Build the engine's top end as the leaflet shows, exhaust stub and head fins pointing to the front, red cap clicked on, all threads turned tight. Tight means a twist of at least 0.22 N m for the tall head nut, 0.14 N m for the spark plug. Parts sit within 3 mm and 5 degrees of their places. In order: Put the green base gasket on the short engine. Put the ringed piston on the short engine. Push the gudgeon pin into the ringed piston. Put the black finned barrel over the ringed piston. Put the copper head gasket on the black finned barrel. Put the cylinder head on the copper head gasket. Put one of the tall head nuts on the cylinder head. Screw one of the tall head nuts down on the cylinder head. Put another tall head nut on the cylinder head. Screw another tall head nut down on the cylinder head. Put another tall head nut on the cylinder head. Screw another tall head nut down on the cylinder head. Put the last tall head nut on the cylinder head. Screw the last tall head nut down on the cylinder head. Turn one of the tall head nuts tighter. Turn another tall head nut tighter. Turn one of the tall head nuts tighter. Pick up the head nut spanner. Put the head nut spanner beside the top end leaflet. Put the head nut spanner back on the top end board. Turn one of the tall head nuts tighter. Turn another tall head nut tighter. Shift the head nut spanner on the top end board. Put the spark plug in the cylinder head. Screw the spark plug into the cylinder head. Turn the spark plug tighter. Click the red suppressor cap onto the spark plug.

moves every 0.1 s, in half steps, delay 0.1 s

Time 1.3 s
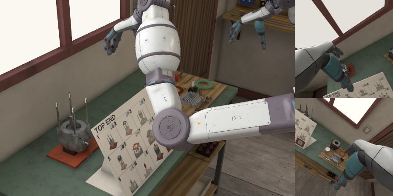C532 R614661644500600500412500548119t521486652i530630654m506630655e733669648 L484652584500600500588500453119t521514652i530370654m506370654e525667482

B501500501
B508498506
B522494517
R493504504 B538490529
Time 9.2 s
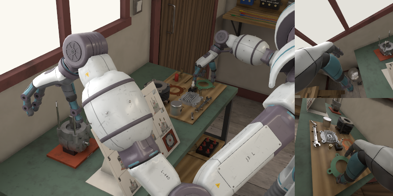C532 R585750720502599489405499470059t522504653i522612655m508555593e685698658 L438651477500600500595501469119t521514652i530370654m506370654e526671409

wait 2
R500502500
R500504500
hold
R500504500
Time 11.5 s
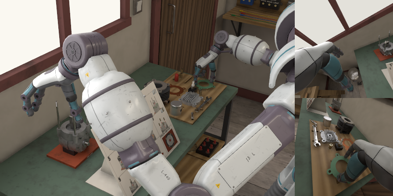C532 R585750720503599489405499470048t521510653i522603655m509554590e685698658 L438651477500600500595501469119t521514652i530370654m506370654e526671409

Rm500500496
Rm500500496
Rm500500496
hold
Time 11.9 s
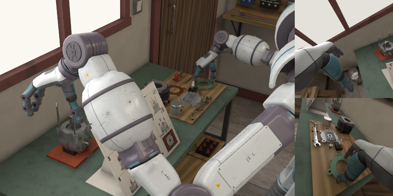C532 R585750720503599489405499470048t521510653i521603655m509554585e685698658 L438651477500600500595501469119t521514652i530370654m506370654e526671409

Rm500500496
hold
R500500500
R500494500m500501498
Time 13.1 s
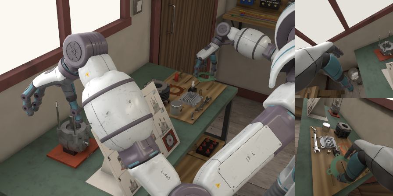C532 R584737719502599489405499469049t521510653i521603655m509555579e688694660 L438651477499600500595501469119t521514652i530370654m506370654e526671409

R466442466499494499500
R454454456497494500500
R446464452499494501500
R442476448499492501500
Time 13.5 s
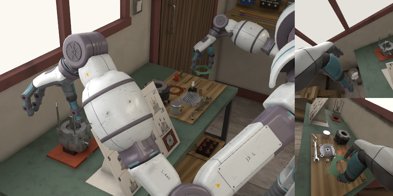C532 R578724713503599489406499466049t521510653i521603655m509555579e686691664 L439651477500600500595501469119t521514652i530370654m506370654e526671409

R439478445500492500500
R439480442499492499500
R440480444499492501500
R440480444499492501500
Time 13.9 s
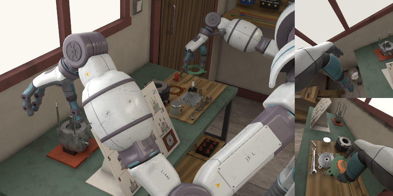C532 R566719701504599489408500461049t521510653i521603655m509555579e680690666 L438651477500600500595500469119t521514652i530370654m506370654e526671409

R440480444499492501500
R439480445499492501500
R439480445499492501500
R440480444499492501500
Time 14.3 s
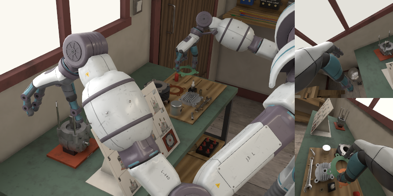C532 R553715689505599489411499455049t521510653i521603655m509555579e672690669 L439651477500600500595500469119t521514652i530370654m506370654e526671409

R440480444499492501500
R440480444499492501500
R440480444499492501500
R440480444499492501500
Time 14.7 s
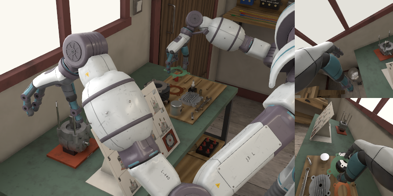C532 R541711677505599489413499450049t521510653i521603655m509555579e661691670 L438651477500600500595500469119t521514652i530370654m506370654e526671409

R440480444499492501500
R440480444500492500500
R440480444501492501500
R439480442500492503500
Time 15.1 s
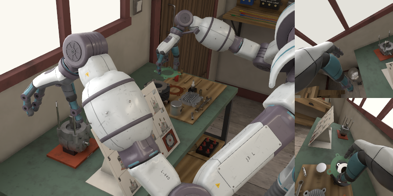C532 R528707665506599489416499445049t521510653i521603655m509555579e648692670 L438651477500600500595500469119t521514652i530370654m506370654e526671409

R440480444499492501500e427512486
R440480444499490501500
R439480445499492501500
R440480444500492500500
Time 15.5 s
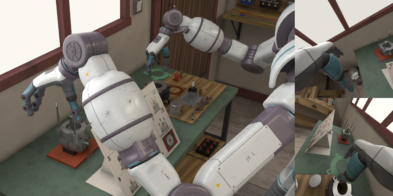C532 R516703654506599490420499440049t521510653i521603655m509555579e633694668 L438651477500600500595500469119t521514652i530370654m506370654e526671409

R445480448500492500500
R466488466
R487496488
hold
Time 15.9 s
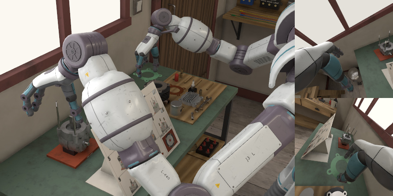C532 R505699643507599490423499436049t521510653i521603655m509555579e620694665 L438651477500600500595500469119t521514652i530370654m506370654e526671409

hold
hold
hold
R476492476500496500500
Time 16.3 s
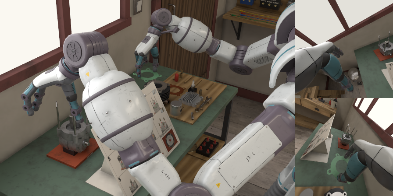C532 R505699644507599490423499436049t521510653i521603655m509555579e620694665 L439651477499600500595501469119t521514652i530370654m506370654e526671409

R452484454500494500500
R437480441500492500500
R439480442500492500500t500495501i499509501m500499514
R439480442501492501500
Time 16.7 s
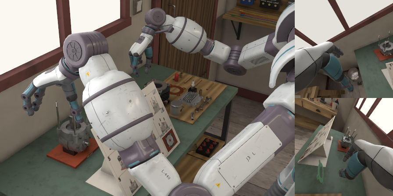C532 R499697637507599490425499434019t522529652i523583653m509555579e610693662 L439651477499600500595501469119t521514652i530370654m506370654e526671409

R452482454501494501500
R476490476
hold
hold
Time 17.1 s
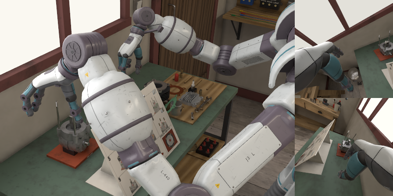C532 R487693627508599491429499430033t522521653i522595655m509554592e598691657 L438651477500600500595500469119t521514652i530370654m506370654e526671409

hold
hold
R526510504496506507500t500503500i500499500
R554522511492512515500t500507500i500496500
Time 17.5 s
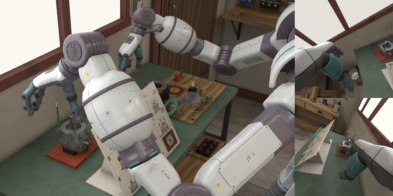C532 R488693627507599491428499430034t522521653i522595655m509554592e599691657 L439651477499600500595501469119t521514652i530370654m506370654e526671409

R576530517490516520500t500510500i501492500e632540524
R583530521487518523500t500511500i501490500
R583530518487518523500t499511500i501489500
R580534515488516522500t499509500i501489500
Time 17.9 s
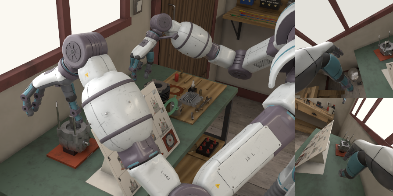C532 R500698630493599485423485438021t522530653i522589655m509554593e622699661 L439651477499600501595501469119t521514652i530370654m506370654e526671409

R576532514490516520500t500504499i501494499m500500499
R574532513487516521500t500499500i500499500m500500501e629544458
R576532514487516521500t500501500i500498500e612566420
R579534517487516521500t500505499i500494499m500500499e599582387
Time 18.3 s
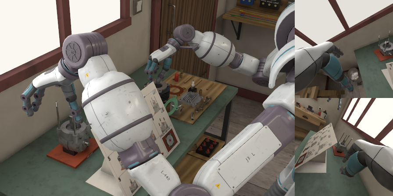C532 R515705632475594479420468450009t521537653i524579654m509554592e651707657 L438651477499600501595501469119t521514652i530370654m506370654e526671409

R584538517488518522500t500501500i500499500m500501500e607572378
R590542516487520523500t500503499i500498499e618552380
R594546518487522526500t501509498i501492498m500500498e622538373
R596552519487522526500t501500500i500500501m500499500e616528365
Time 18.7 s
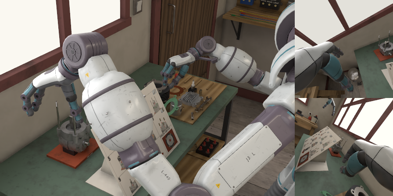C532 R532711636457587474421450464006t521539653i524577654m509555593e674722633 L438651477499600501595501469119t521514652i530370654m506370654e526671409

R577570516490518520500t501505499i501495499m500499498e595512389
R552586511492512515500t499494502i499506502m500500502
R524584506t499496501
R507568501i499505501
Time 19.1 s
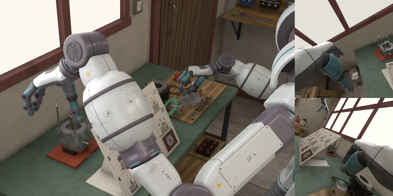C532 R548724639441576474427436477000t522543652i524573654m509554591e694725610 L439651477499600501595501469119t521514652i530370654m506370654e527671409

R499538499
R500516500
hold
hold
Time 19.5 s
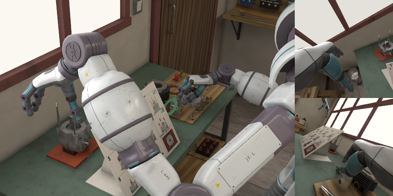C532 R548734639440576474427435478007t521539653i523577655m509554593e694727605 L438651477500600500595500469119t521514652i530370654m506370654e526671409

hold
hold
R494508497
R488516495
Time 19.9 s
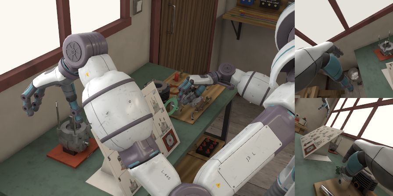C532 R548734639440576474427435478007t521539653i523577655m509554593e694727606 L438651477500600500595501469119t521514652i530370654m506370654e526671409

R484522494
R486520495
R486520495
R486520495
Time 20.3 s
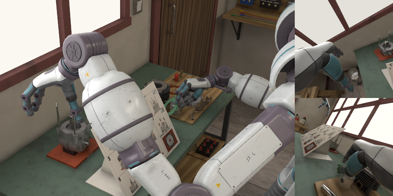C532 R545738638440576474427435478007t521539653i523577655m509554593e692728605 L438651477500600500595501469119t521514652i530370654m506370654e526671409

R486520495
R488518495
R493512496
hold
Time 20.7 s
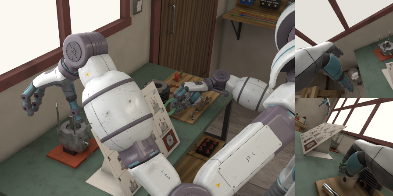C532 R543742637440576474427435478007t521539653i523577655m509554593e689729604 L438651477500600500595501469119t521514652i530370654m506370654e526671409

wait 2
Rt500503500i500497500
Rt500505500i501496500
Ri501496500
Rt500504500i501495500
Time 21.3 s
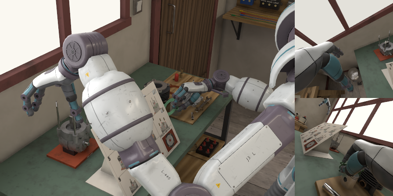C532 R542742637440576474427435478003t521541653i524575655m509554593e689729604 L438651477500600500595501469119t521514652i530370654m506370654e526671409

Rt500504500i500496500
Ri500496500
Rt500504500i500495500
Rt500504500
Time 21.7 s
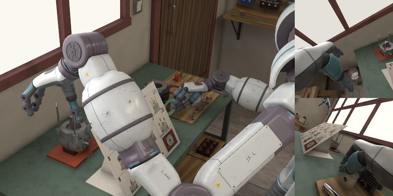C532 R542742637440576474427435478000t522546653i524570655m509554593e689729604 L438651477500600500595501469119t521514652i530370654m506370654e526671409

Rt500504500i501495500
Rt499500500i500499500
Rt500505498i501493497m500500498
Rt501512496i502487495m500499496
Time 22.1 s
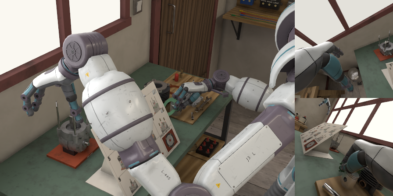C532 R542742637440576474427435478000t521548654i525567656m509554593e689729604 L438651477500600500595501469119t521514652i530370654m506370654e526671409

Rt502516494i503484494
Ri502486494m500500496
Rt503516494i503485494m500500496
Rm500500496
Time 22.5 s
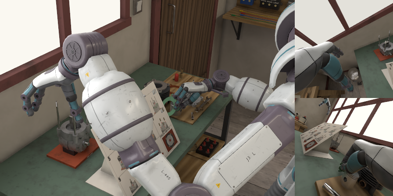C532 R542742637440576474427435478000t521550653i525565654m509554588e689729604 L438651477500600500595501469119t521514652i530370654m506370654e526671409

Rm500500496
Rm500500496
hold
R497500497m500500496
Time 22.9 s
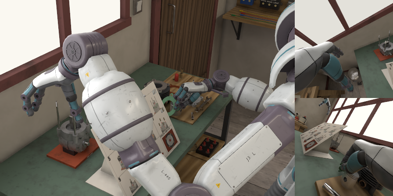C532 R542742637440576474427435478000t521550652i526565655m509554583e689729604 L438651477500600500595501469119t521514652i530370654m506370654e526671409

R491496492
R484494485
R478492480m500501498
R470490476
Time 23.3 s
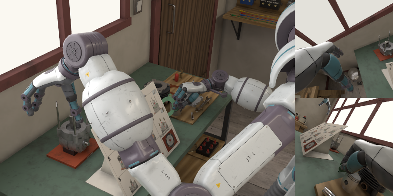C532 R540742635440576474427435478000t521550652i526565655m509554580e688730604 L439651477499600500595501469119t521514652i530370654m506370654e526671409

R462488471
R450488472499500501500
R438490476
R430494483t504514495m500501500
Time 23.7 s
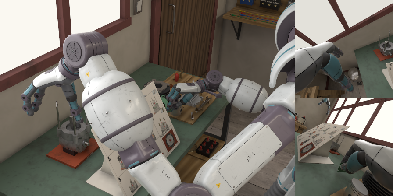C532 R531739629440576474427435479000t521550652i526565655m509555579e683731604 L439651477499600500595501469119t521514652i530370654m506370654e526671409

R423498487e431516508
R422500491e427516507
R420498493e425512508
R420498493
